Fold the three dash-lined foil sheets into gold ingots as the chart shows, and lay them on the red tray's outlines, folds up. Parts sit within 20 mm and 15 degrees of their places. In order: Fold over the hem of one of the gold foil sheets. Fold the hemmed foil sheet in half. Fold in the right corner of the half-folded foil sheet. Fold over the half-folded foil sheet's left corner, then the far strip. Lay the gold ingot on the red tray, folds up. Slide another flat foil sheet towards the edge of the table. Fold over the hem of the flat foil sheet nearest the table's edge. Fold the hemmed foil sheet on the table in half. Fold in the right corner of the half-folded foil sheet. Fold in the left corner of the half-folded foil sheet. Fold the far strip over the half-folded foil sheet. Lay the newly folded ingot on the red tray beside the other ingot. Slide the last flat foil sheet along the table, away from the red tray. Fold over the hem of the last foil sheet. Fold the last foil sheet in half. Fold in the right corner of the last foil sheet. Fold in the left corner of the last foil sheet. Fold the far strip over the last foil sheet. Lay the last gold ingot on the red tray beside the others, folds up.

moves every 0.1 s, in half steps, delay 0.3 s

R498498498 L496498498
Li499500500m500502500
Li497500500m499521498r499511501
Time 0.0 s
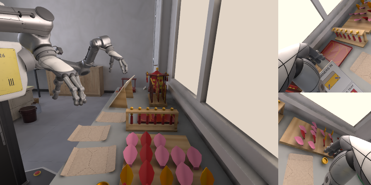C515 R434537373500600500592500462104t509490633i525612635m507613635r489613631e376485302 L456530508500600500408500538104t509510633i525388635m507387635r489387631e375531559

R496498500 L498496500i494500500m498547484r499545493
Li493500500m500557458r500563468
Lm501540455r501552444
Lm502516469r502522451
hold
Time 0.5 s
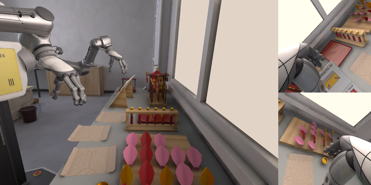C515 R434537373500600500592500462104t509490633i525612635m507613635r489613631e376485302 L456530508500600500408500538087t509510633i520388635m505426625r487420629e375531559

Lm500501493r500499492
Lm500500495r500500498
Ri499500500m500498500
Ri497500500m499479498r500489501
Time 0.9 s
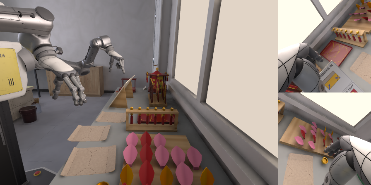C515 R434537373500600500592500462104t509490633i525612635m507613635r489613631e376485302 L456530508500600500408500538073t509510633i517389635m507453585r489456573e375531559

Ri494500500m498453484r499455493
Ri493500499m500443458r499437468
Rm501460455r500449443
Rm502484469r500478451
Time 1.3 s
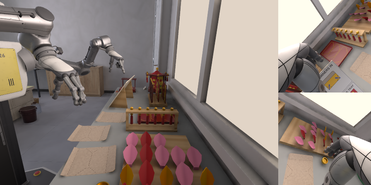C515 R434537373500600500592500462103t509490633i524612635m506606635r489610632e376485302 L456530508500600500408500538073t509510633i517389635m507453581r489456572e375531559

Rr501496478
Rm500499493r501500493
Rm500500495r501500497
hold
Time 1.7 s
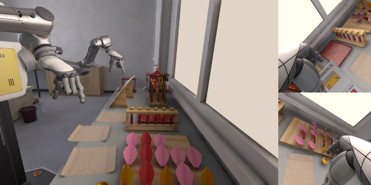C515 R434537373500600500592500462074t509490633i517612634m506548588r488543579e376485302 L456530508500600500408500538073t509510633i517389635m507453581r489456572e375531559

R498496498 L496496498
R498486498e502490502 L496486498e502488500
R498470498e502474502 L498470498e502472500
R496456498e502460502 L498454498e502456500
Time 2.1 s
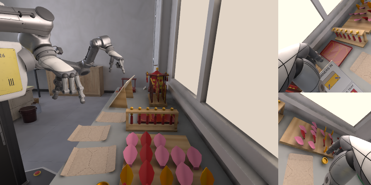C515 R434537373500600500592500462074t509490633i517612634m507547581r489543572e376485302 L456530508500600500408500538073t509510633i517389635m507453581r489456572e375531559

R496446500e500454502 L496444500e504448500
R496448500e502456502 L496448500e504452500
R498454498e502458502 L498454498e504456500
R498458498e502460502 L498456498e502456500
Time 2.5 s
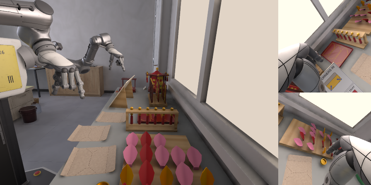C515 R434531373500600500592500462074t509490633i517612634m507547581r489543571e376479302 L456524508500600500408500538073t509510633i517389635m507453581r489456572e375526559

R498458498e502460502 L498458498e500458500
R496466500e504464502 L496466500e498464498
R496482500 L496480500e500478498
Le500494500
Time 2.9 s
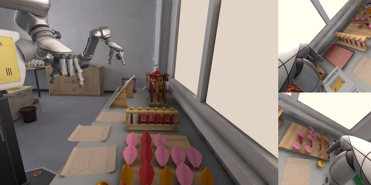C515 R434520373500600500592500462074t509490633i517612634m507547581r489543571e376467302 L456513508500600500408500538073t509510633i517389635m507453581r489456572e375514559

R498500498
L498496498
hold
hold
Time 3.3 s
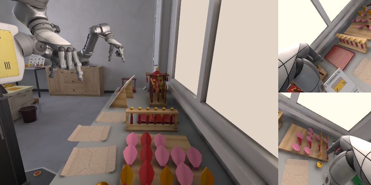C515 R434517373500600500592500462074t509490633i517612634m507547581r489543571e376465302 L456510508500600500408500538073t509510633i517389635m507453581r489456572e375511559

hold
hold
hold
hold
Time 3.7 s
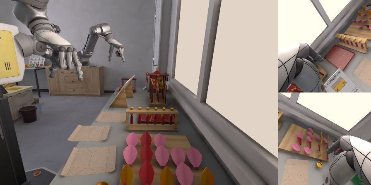C515 R434517373500600500592500462074t509490633i517612634m507547581r489543571e376465302 L456510508500600500408500538073t509510633i517389635m507453581r489456572e375511559

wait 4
R496500502502500500500
R494506508506502500500
R491514521514502501500e502506500
R488522535524504505500e502506500
R483528549535508508500e504512502
R477534561543512510500e506522502
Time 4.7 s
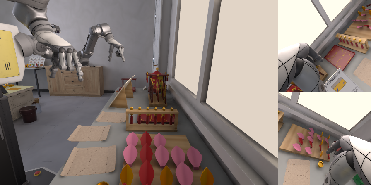C515 R434519376499600505592502461074t509490633i517612634m507547581r489543571e376466302 L456510508500600500408500538073t509510633i517389635m507453581r489456572e375511559

R472536574551516513500e506524502
R467534584561520521500e504528498
R461530592570528526500e504532498
R459520596576536534500e504530500
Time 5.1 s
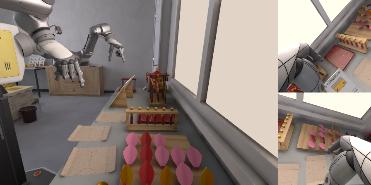C515 R429526390494594534588521457074t509490633i517612634m507547581r489543571e377469303 L456510508500600500408500538073t509510633i517389635m507453581r489456572e375511559

R457510599581542544500e504536500
R463500594583550553500e504540500
R473490586586558563500e502544496
R484480573588566573500e500546496
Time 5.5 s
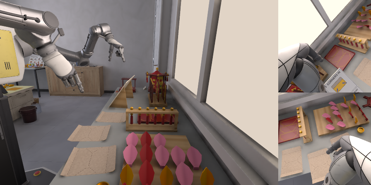C515 R421529412489561579566563460074t509490633i517612634m507547581r489543571e378475303 L456510508500600500408500538073t509510633i517389635m507453581r489456572e375511559

R499476558589570583500e502550498
R514474543589574591500e502552502
R528476528590576599500e502556506
R539482514590576605500
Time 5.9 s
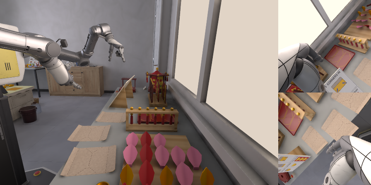C515 R419525428511510599518598488074t509490633i517612634m507547581r489543571e379480303 L456510508500600500408500538073t509510633i517389635m507453581r489456572e375511559

R546486501590576609500
R544496494590574613500e505554516
R541506490592574613500e507550518
R533520486590572611500e509548526
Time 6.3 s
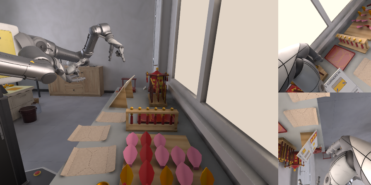C515 R429519433568482571461573556074t509490633i517612634m507547581r489543571e379489304 L456510508500600500408500538073t509510633i517389635m507453581r489456572e375511559

R523536483586572609500e512542529
R509550481582572604500e512540531
R495564480573572596500e512538533
R483572477563572589500e512530531
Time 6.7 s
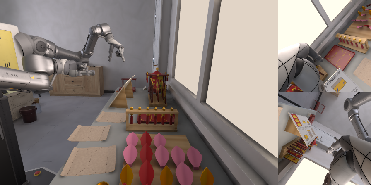C515 R439525428593531520486479597074t509490633i517612634m507547581r489543571e381500309 L456510508500600500408500538073t509510633i517389635m507453581r489456572e375511559

R471578476551570581500e512526531
R458576474540568570500e510528532
R452572473531564560500e508526530
R449564475523558551500e510516530
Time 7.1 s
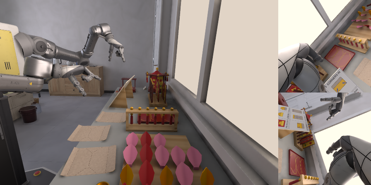C515 R436542423561579506556452567074t509490633i517612634m507547581r489543571e383507315 L456510508500600500408500538073t509510633i517389635m507453581r489456572e375511559

R449554475514552541500e509512526
R451544477508544534500e507512524
R457536478504536528500e505510520
R465526484501528520500e505508516
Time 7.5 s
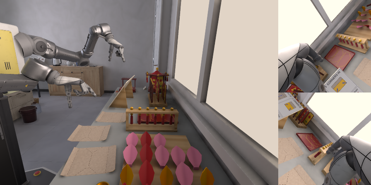C515 R426556418531595504590469531074t509490633i517612634m507547581r489543571e384511319 L456510508500600500408500538073t509510633i517389635m507453581r489456572e375511559

R475516487499520514500e505504514
R484508493498512508500e505500510
R492502496
hold
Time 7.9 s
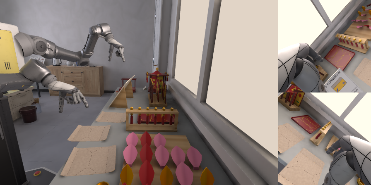C515 R417564414515599502599485507074t509490633i517612634m507547581r489543571e385513322 L456510508500600500408500538073t509510633i517389635m507453581r489456572e375511559

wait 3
R496496500
hold
R496496498
hold
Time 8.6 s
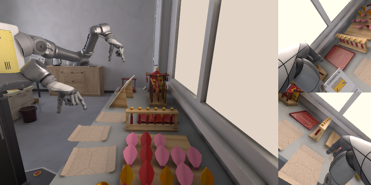C515 R416564414512599500599488503074t509490633i517612634m507547581r489543571e385513323 L456510508500600500408500538073t509510633i517389635m507453581r489456572e375511559

hold
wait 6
R496508500t501503501i500493502 L495520476498508502500t500497501i499502501
R496518500t501507501i500490502 L491544450498518504500t501493501i499505501
R498528498t502510501i500488501 L490566430496528504500t502490501i500508501
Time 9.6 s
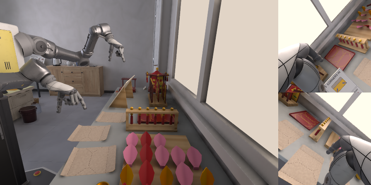C515 R416564413512599500599488504074t509490633i517612634m507547581r489543571e385513323 L456510508500600500408500538073t509510633i517389635m507453581r489456572e375511559

R498532496t502510500i500489500 L492576420494532504500t502490500i500509500
R498534498t502509500i500490497 L489582414494534506500t501491500i500510500
R498532500t502509497i500490493e496514502 L489582412494534506500t502491498i500509497
R498532500t502510494i499490490e496514502 L489582412492534506500t502491494i500510493
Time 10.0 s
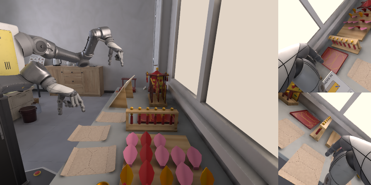C515 R416568414512599500599488504062t510497634i517602636m507547581r489543571e385516323 L455518500497600499413498549062t510503634i516395636m507453581r489456572e376514558

R498532498t503510491i500491491e494516500 L489582412492534506500t502490491i500510491
R496534498t503509491i500496495e492520500 L489582412492534506500t502491490i500509491
R496534498t501504495i500497498e492520500 L489582412494532506500t501496495i500504495
R498534498t501502497e492520502 L489582412494532506500t500498497i500504497
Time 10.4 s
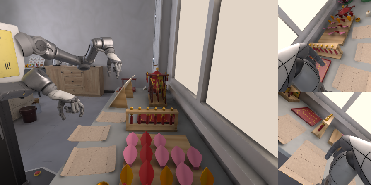C515 R416576414512599500599488504038t513512630i516585627m507547581r489543571e383520324 L453538479491599496430496571040t513488630i516411631m507453581r489456572e382523552

R498532500t500501499e492518502 L489582410492534506500t500499499i500502499e537560442
R498532500t500502499i500499500e492516502 L491582410492534506500t500498499e536562436
R498532500t499499502e494516502 L491584412492534506500t500497500
R498534498t500504501i501495499m500500498r500500499e492518502 L489584412494534506500t500499502i501503500m500500499
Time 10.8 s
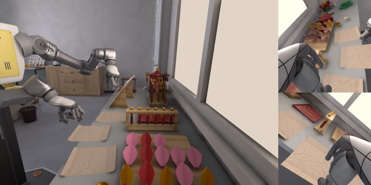C515 R416583413512599500599488504030t514518623i517581623m507547581r489543571e382524324 L451554463485599496447495585030t514482623i516418624m507453581r489456572e388530545

R496532498t500501500i500500501m500500499r500501500e492518502 L489582414494532504500t500495501i501507499m500500497r500500498
R496524498t500502499i500499500r500501500 L489586418494532504500t500499499i500499500m500499500r501500500
R496516500i499502500m500500501r500500501 L490588426494532504500i499497500m500500501
R498508500i500501500 L493572446494526504500r500500501
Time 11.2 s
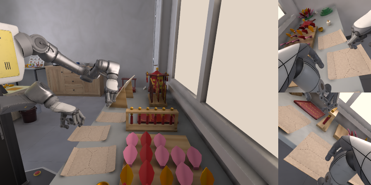C515 R416591413512599500599488504027t515520623i517578623m507547579r489543571e380528325 L449574442477597496473497596027t515480623i517421623m507453580r489456571e397545528

L496550466496516502500
L497526484498508500500
hold
hold
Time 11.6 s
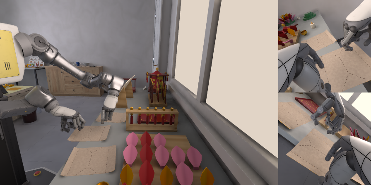C515 R416594413512599500599488504027t515521623i517580623m507547580r489544572e379530325 L448591429473596498494501600026t515479622i517420623m507453580r490456571e401551516

hold
hold
hold
L496496498
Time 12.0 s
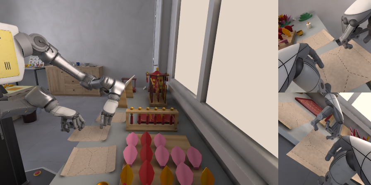C515 R415594413512599500599488504027t515521623i517580624m507547580r489544572e379530325 L448594427473596498496501600026t515479622i517420623m507453580r489456571e401552515

hold
L496496500
hold
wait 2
Le512486505
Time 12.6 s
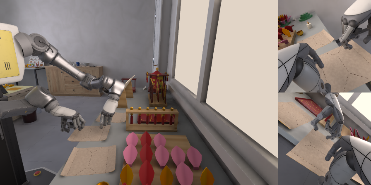C515 R415594413512599500599488504027t515521623i517580624m507547580r489544572e379530325 L448593428473596498496501600026t515479622i517420623m507453580r489456571e401551515

L498498498e527456523
Le540432532
Le544422530
Le543422524
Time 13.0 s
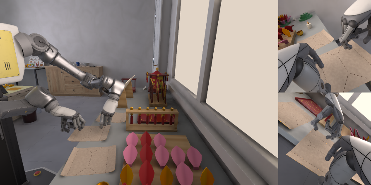C515 R415594413512599500599488504027t515521623i517580624m507547580r489544572e379530325 L447593427473596498496501600026t515479622i517420623m507453580r489456571e402550516

Le541424516
Le539424510
Le530440504
hold
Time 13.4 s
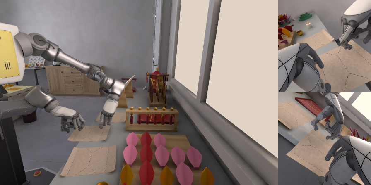C515 R415594413512599500599488504027t515521623i517580624m507547580r489544572e379530325 L448593427473596498496501600026t515479622i517420623m507453580r489456571e412531523

hold
hold
L496518500
L494538500
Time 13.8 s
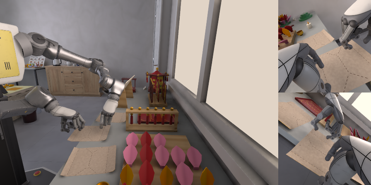C515 R415594413512599500599488504027t515521623i517580624m507547580r489544572e379530325 L448593427473596498496501600026t515479622i517420623m507453580r489456571e416523524

L494534498
L494516498
L496506500
L496504500t500500501
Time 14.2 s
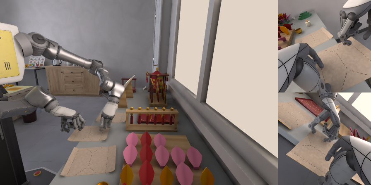C515 R415594413512599500599488504027t515521623i517580624m507547580r489544572e379530325 L447599428472596498496501600026t515479622i517420623m507453580r489456571e415526523

hold
Li500500501
R500500498 Lt500500502
R502514498 L496502500
R504526498 L496500500
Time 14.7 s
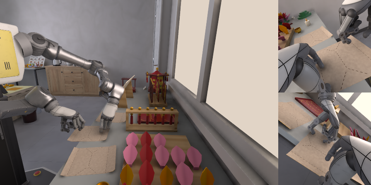C515 R415594413512599500599488504027t515521623i517580624m507547580r489544572e379530325 L447599427473596498496501600026t515479621i517420623m507453580r489456571e415527523

R510520499
R516504499
R514488499502500496500e506488500
R508476500502500492500
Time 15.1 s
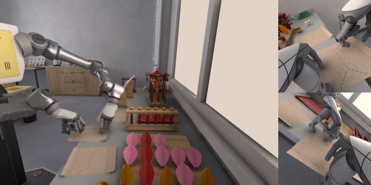C515 R416598413512599500599488503027t515521623i517580624m507547580r489544572e378532325 L447599427473596498496501600026t515479622i517420624m507453580r489456571e415526523

R506470500501500490500
R510470499499500490500
R516472499499500490500t500502499
R520476501500500492500 Lt500501501
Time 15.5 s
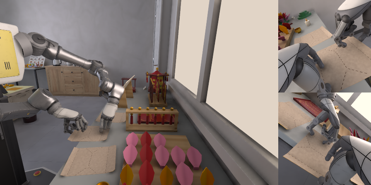C515 R420594413517599501599483503028t515520623i517580624m507547580r489544572e379530325 L447599427473596498496501600026t515478622i517420624m507453580r489456571e415526523

R522492501500500500500
R522510501500500508500e508488506
R516526499501500512500e506492506
R508532500501500512500
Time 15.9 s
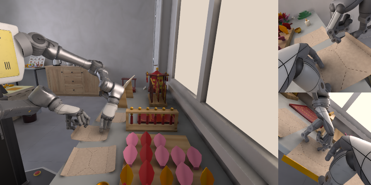C515 R424590414520598501598480504026t515521622i517580624m507547580r489544572e380528326 L447599427473596498496501600026t515478622i517420624m507453580r489456571e415526523

R504534500500500508500t500500501
R504528500
R502516500t500499500
R496502498500500500500 Lt500502501
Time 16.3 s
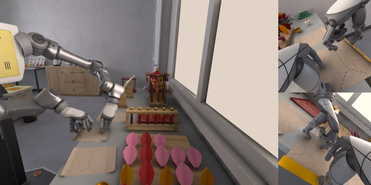C515 R427596414513599501599487503026t515522622i517580624m507547580r489544572e381528327 L447599427473596498496501600026t515478622i517420624m507453580r489456571e415526523

R484490497500500504500
R474484497500500508500
R470490498498500506500e504492496
R472500500498500504500
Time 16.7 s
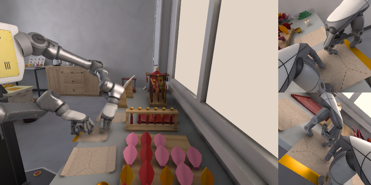C515 R427599414512599501599488503027t515521622i517580624m507547580r489544572e380529328 L447599427473596498496501600026t515479622i517420624m507453580r489456571e415526523

R482502499
R492502500500500502500
hold
hold
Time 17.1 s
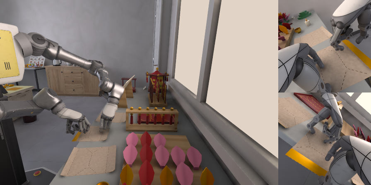C515 R421598413508600500600492503027t515521622i517580624m507547580r489544572e380529326 L447599427473596498496501600026t515479622i517420624m507453580r489456571e415526523

R502506498500498502500
R508512498500498504500
R514510497
R516500499
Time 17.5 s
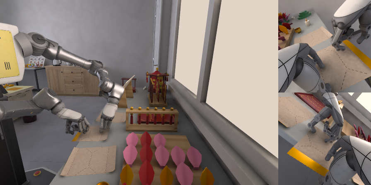C515 R421598414507600500600493504027t515521622i517580624m507547580r489544572e380529326 L447599427473596498496501600026t515479622i517420624m507453580r489456571e415526523

R512494499500500496500
R506486500502500492500i499503500
R500476500501500486500t500501500i500501500
R500472500501500482500t500502500e502496498
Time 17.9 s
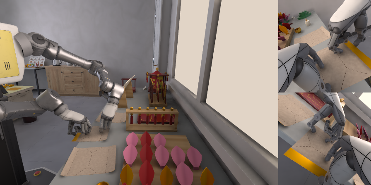C515 R424600413505600500600495504027t515520622i517579623m507547580r489544572e380529327 L447599427473596498496501600026t515479622i517420624m507453580r489456571e415526523

R502470500501500482500t500503500e504492498
R504470500501500484500
R508470500501500486500
R506474500499500488500t501504500
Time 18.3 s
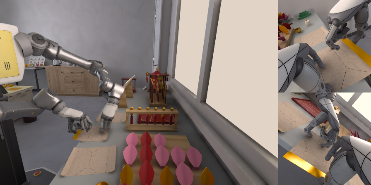C515 R425594413517599501598483504029t515519622i517580623m507547580r489544572e380528326 L447599427473596498496501600026t515479622i517420624m507453580r489456571e415526523

R492486498500500492500
R476500499
R478504497t500499500
hold
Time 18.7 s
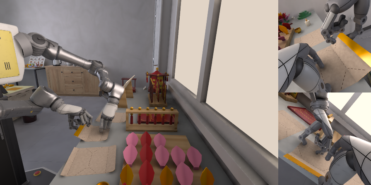C515 R426589413525597501597475505026t515522622i517580623m507547580r489544572e381527325 L447599427473596498496501600026t515479622i517420624m507453580r489456571e415526523

hold
Rt500499500
R498502498
R497520484500498506500e495496488
R500538470501498510500e491494476 Lt500502500
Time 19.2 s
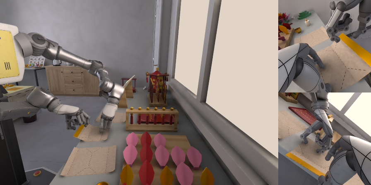C515 R423590413526597501597474505026t515522622i517580623m507547580r489544572e379529325 L447599427473596498496501600026t515479622i517420624m507453580r489456571e415526523

R516532467501498512500
R534512472499498510500
R543482482
R546460491e518462497 Lt500501501
